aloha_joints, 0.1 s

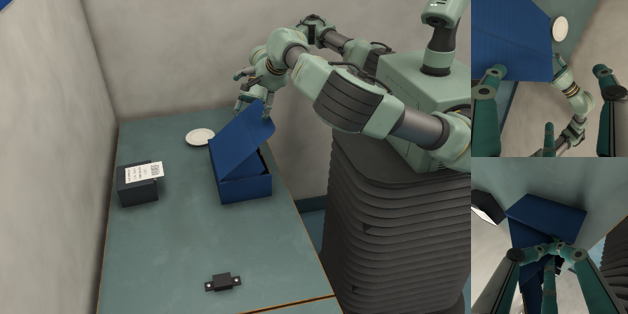R joints 106 79 -110 121 -90 50 44, 462 -280 113, 41 56 -72, -89 43 -17, 1, tips 0 -8 146, 5 1 145, -11 6 150. L joints 119 8 -93 100 -86 55 46, 419 -191 285, 12 -64 -76, 80 -39 45, 142, tips 0 82 147, 71 -41 146, -71 -42 147. Torso joints 215. Base. Camera 630 785 796, -10 -80 -60, -98 17 -7
[2.083, 0.146, -1.623, 1.746, -1.494, 0.957, 0.808, 1.00, 0.000, 0.082, 0.147, 0.071, -0.041, 0.146, -0.071, -0.042, 0.147, 1.853, 1.384, -1.913, 2.116, -1.568, 0.867, 0.770, 0.01, 0.000, -0.008, 0.146, 0.005, 0.001, 0.145, -0.011, 0.006, 0.150, 0.215, 0.000, 0.000, 0.000]

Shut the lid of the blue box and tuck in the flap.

[2.082, 0.149, -1.622, 1.746, -1.493, 0.958, 0.804, 1.00, 0.000, 0.082, 0.146, 0.071, -0.041, 0.146, -0.071, -0.041, 0.147, 1.850, 1.383, -1.913, 2.111, -1.558, 0.865, 0.760, 0.01, 0.000, 0.003, 0.139, -0.010, -0.006, 0.135, 0.011, -0.007, 0.135, 0.215, 0.000, 0.000, 0.000]
